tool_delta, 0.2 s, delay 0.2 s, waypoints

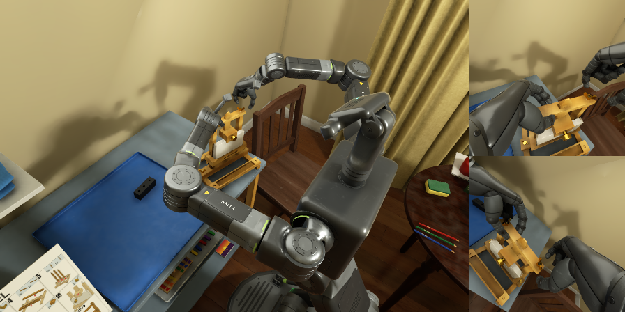R 95 803 1073, 3 100 0, -87 3 49, 27, tips 15 18 124, 15 75 125, 6 43 74, -10 40 66, -22 39 60. L 0 842 1001, 49 77 42, 64 0 -76, 20, tips 15 -29 124, 24 -64 125, 6 -64 125, -10 -43 56, -22 -42 51. Base. Camera 1137, 5 72 70, 100 -7 0

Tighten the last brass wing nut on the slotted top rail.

R500494499497500406491t500504500i500496500m500500501r500500501l500500500 L497500504499499501486t499474491i498512496m499513495r500501500l501501501 B500500500
